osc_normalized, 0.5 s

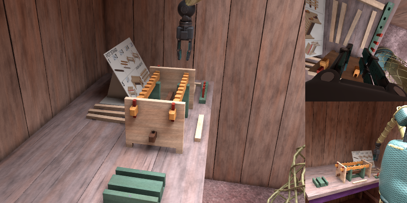R 683 -416 234, 1 1 -100, -100 6 -1, 30. Base. Camera 611 1066 621, 14 -91 -40, -99 -16 0

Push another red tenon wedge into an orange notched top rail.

[-0.492, -0.368, -0.348, 0.000, 0.000, 0.000, 0.46, 0.000, 0.000, 0.000]
